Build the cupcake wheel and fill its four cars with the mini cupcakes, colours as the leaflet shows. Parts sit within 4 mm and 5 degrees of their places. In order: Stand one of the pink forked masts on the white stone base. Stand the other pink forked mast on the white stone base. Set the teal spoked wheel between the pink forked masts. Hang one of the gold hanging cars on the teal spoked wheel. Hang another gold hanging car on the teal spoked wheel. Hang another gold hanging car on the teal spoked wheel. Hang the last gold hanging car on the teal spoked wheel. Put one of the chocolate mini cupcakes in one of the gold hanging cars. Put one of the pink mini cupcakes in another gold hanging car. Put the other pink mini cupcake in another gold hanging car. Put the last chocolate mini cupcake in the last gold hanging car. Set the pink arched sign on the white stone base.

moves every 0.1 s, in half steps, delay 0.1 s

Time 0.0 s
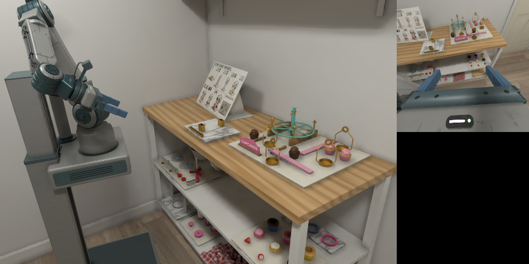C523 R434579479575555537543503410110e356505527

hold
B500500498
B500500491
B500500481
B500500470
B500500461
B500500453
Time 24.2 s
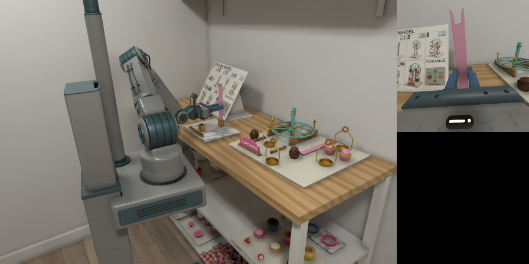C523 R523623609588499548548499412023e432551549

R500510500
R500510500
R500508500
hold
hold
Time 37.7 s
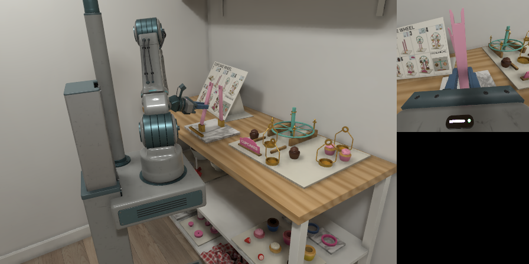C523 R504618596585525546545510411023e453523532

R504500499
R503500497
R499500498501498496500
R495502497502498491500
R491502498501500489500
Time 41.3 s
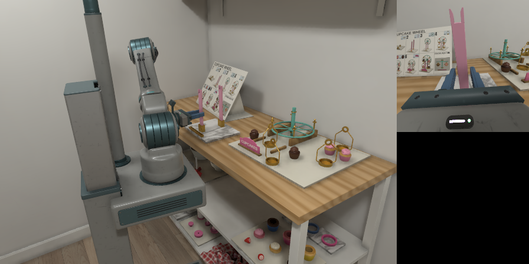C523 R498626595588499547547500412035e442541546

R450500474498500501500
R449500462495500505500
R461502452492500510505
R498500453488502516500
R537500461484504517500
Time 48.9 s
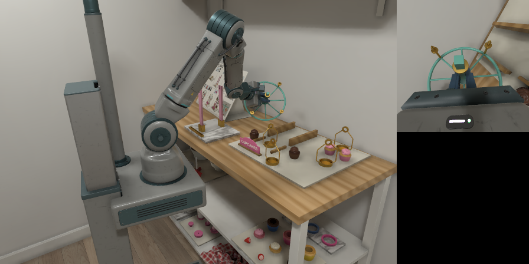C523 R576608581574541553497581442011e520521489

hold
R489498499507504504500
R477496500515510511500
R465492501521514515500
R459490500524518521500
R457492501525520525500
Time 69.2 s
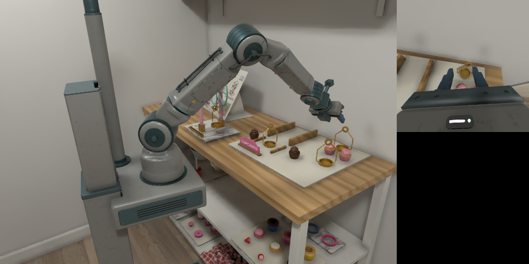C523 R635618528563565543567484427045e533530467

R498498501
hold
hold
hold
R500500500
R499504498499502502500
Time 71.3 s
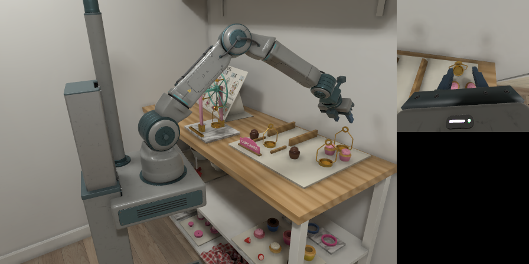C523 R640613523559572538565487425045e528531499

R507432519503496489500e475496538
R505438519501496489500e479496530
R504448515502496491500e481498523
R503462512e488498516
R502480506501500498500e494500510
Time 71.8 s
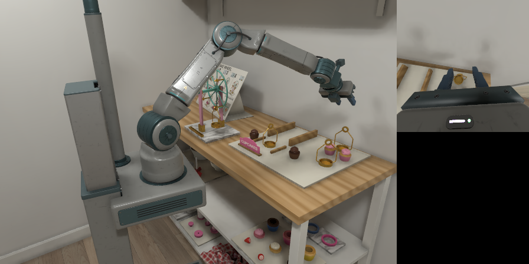C523 R642598527563566541566483427045e522530508

R501492504
hold
hold
R499502498
R497516497
R493536498
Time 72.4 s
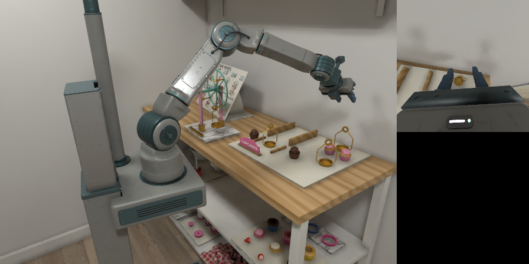C523 R642596528563565542566483427045e521530509

R491564496
R493582496502498499500
R497590497
R501586502
R503564505
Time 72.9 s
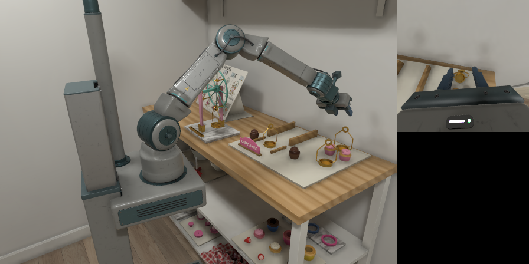C523 R640612527563565543566483427045e525534509

R506542507
R505518503
R502506501
hold
hold
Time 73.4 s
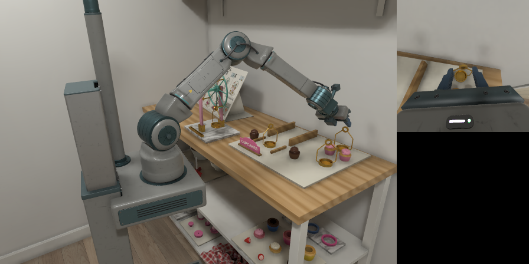C523 R641622528563565543566483427045e529538510

R507506504
R513512509
R520522513
R525524516
R525524516
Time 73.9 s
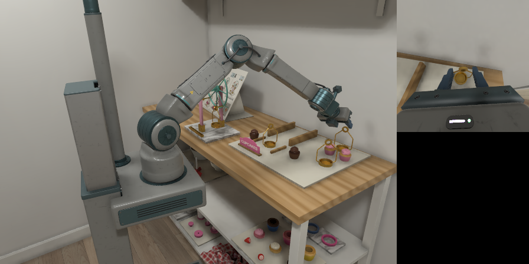C523 R644625530563565543566483427045e531541511

R521520515
R513514511
R508508506
hold
hold
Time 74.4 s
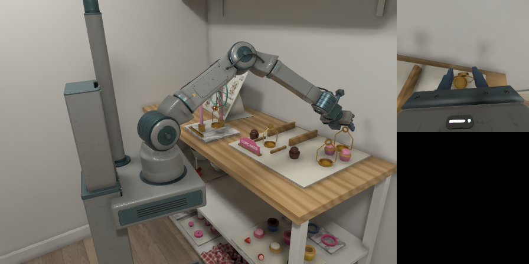C523 R648629533563565543567483427045e535547512

hold
R500500500500500500460
R500500500500500500460
R500500500500500500466
hold
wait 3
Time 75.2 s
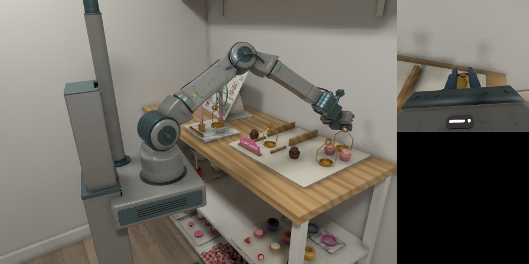C523 R648629533563564543566483427024e535547512

Re508488473
Re512480451
R501500498e515478440
Re516482442
Re516486442
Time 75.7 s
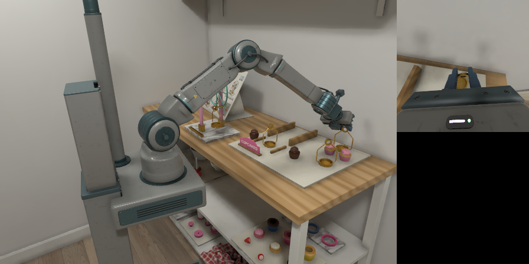C523 R648629533563565543566483427024e536544504

Re514490443
R499500498e515494445
Re513496447
Re514500449
Re513502453
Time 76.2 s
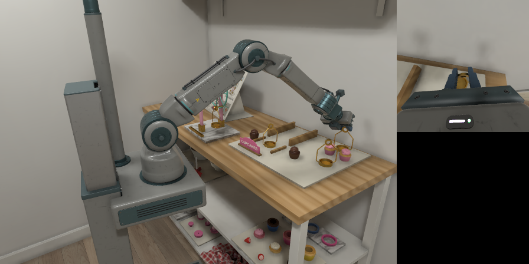C523 R648629532563565543566483427024e540542490

Re510504460
Re509506465
Re509506471
R500492500e502498485
R500480500e494490502
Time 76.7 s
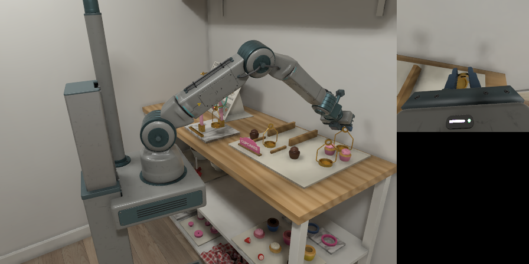C523 R648629532563565543567483427024e542543480

R494458502500502500500e479474516
R486440504e468460521
R463424510501504498500
R436420515503504495500
R409426517505508495500
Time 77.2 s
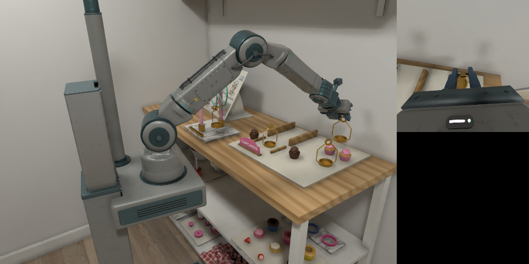C523 R645618533564564542565483426024e536535482

R395436519504508493500e444438428
R388446523504510493500e450452420
R387448525506510490500e450460436
R383456526506512490500
R381462529504514493500
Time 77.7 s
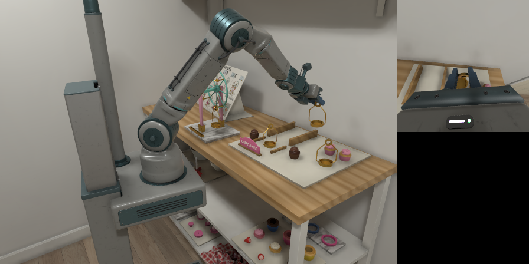C523 R617600539573557539557481420024e522520466

R385468528503514495500
R389470525501514498500
R392476522501514502500
R394478523498514507500
R393480526494512510500
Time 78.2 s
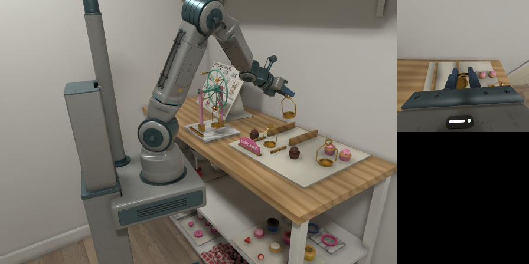C523 R588593546578554530547481414024e503508470

R389480527493512512500
R381480529492512517500
R374482533489514521500
R369484538488512524500
R368486541486510526500e465494507
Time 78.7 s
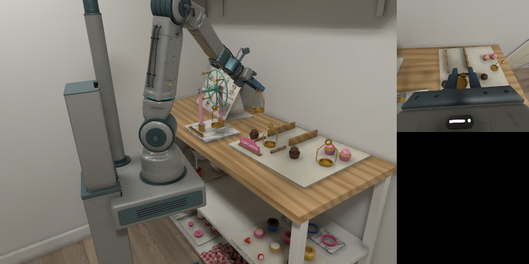C523 R558588553573566517539480410024e481501478

R368486542488506526500e483498506
R369488544488504526500e501500510
R370490550491502521500
R371492554494500516500
R372494558497498511500
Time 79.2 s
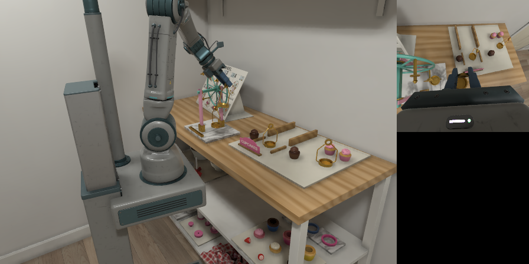C523 R529585562561579507539478411024e476501480

R375494559
R378496565502494501500
R382500570505492497500
R390510576510492491500
R400522584511492487500
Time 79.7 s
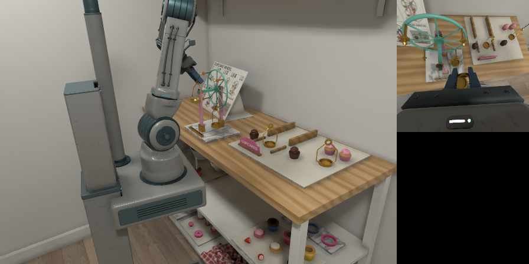C523 R495584580559580510543480412024e485505493

R425540592512492484500
R450558596512492482500
R491574593512494484500e507566608
R525586587511494485500e515568591
R552586571510496489500e522562569
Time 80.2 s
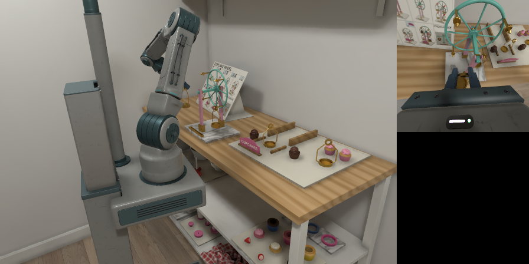C523 R482597603568570521546482413024e487518521

R558576555506496492500e523552550
R553558538505498497500e523538533
R544544526
R531528515
R519514508
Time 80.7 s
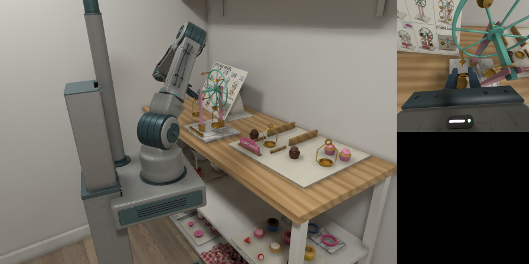C523 R494613614571565525546483413024e492530534

hold
hold
R500500500
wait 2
R511502501499506498500
R517504504499510496500
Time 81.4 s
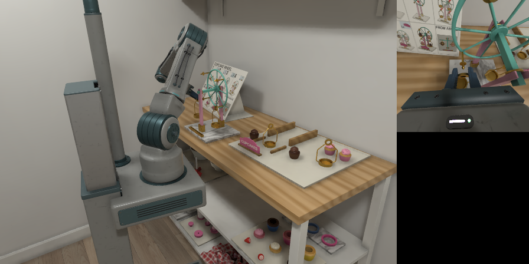C523 R496615615571565525546483413024e493531535

R523504509499508496500
R523500510499504498500
R521498509
R517500508
R510504506
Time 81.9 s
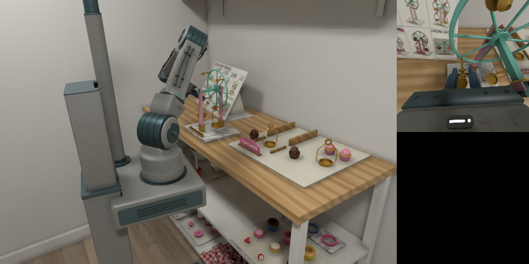C523 R501615617574564521541482411024e493534537

R504506501
R501508498
R501508496
R503506495
R503504495
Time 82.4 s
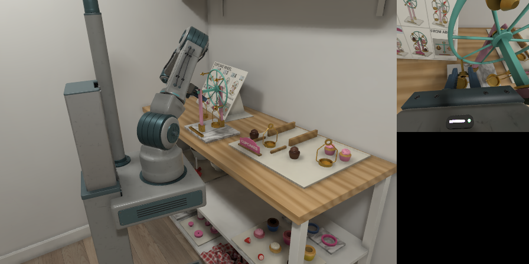C523 R502617618574564521541482411024e494535537

hold
hold
hold
R501500498500500500512
hold
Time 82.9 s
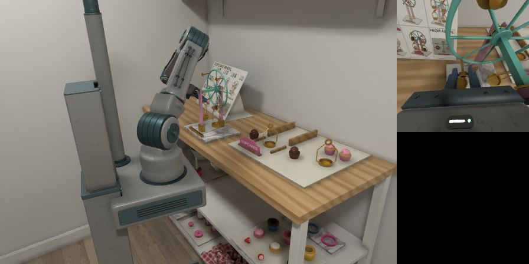C523 R502617617574564521541482411024e494535537

R500500500
hold
hold
R495494497
R488488495
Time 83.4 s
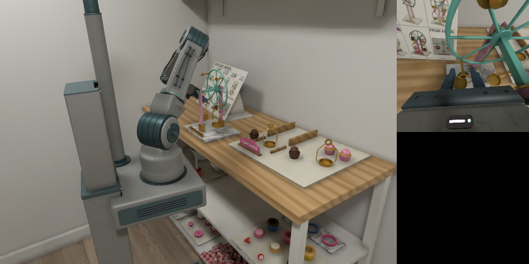C523 R502618617574564521541482411036e494535537

R473476491
R459464486500502500500e485484491
R444444477502510501500
R438424469502520501510
R449404455504530501500
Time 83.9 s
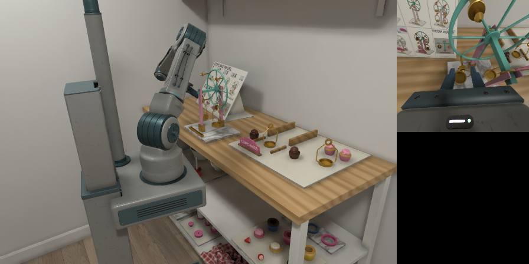C523 R495610614574564520539483410036e491531535

R471394445504536501500
R514392436504540501500e490458455
R551398435504540501500e507460447
R585410437506542500500e518464444
R602424440506542500500
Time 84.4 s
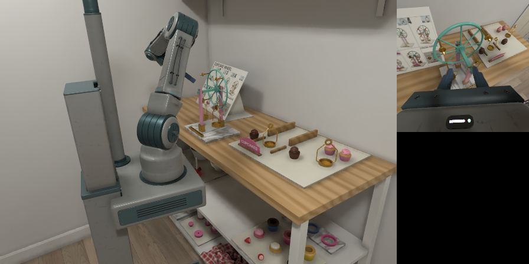C523 R492585601577564500511487402046e485521526

R612438440504542501500
R617450441504540501500
R620464438504540501500
R620478438506542498500
R622496437506542498500
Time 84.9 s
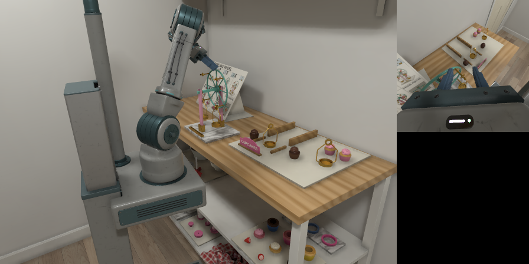C523 R520570585571566476476492403046e491515513

R621510440504544499500
R618528438504544501500
R615542441506544500500e560528499
R605562444506544500500
R594578447506546500500
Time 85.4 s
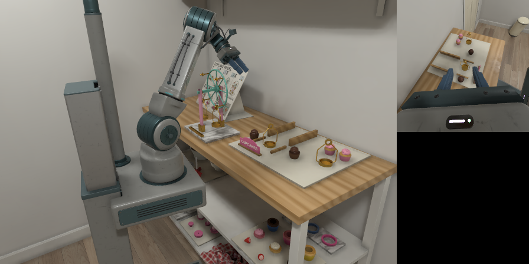C523 R550574570558568454441496419046e502518511

R578598451506546500500
R563610455508544500500
R546618461508544500500
R533618469506542500500
R519608477504532501500e549556514
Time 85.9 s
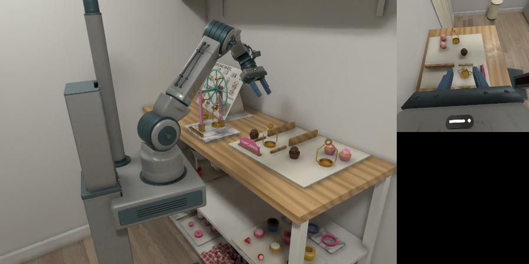C523 R568598557536571440414500449046e518530514

R512592482504522501500
R505564488504512501500
R502540493
R499522498
R499514498
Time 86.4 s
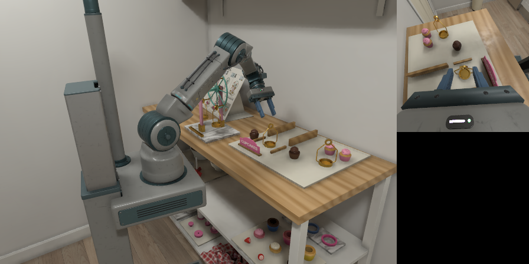C523 R571619553524573436406500465046e526540516

hold
R499502498
hold
hold
hold
